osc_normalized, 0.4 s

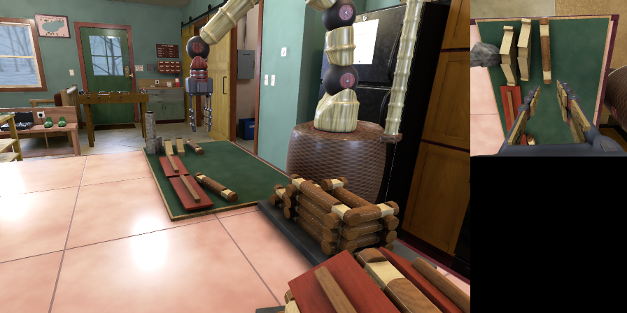R 451 -329 123, 0 2 -100, -95 32 1, 39. Camera 1075 524 331, -66 -69 -30, -73 68 1

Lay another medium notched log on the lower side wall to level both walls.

[-0.111, -0.395, -0.231, -0.007, -0.007, 0.014, 0.41]
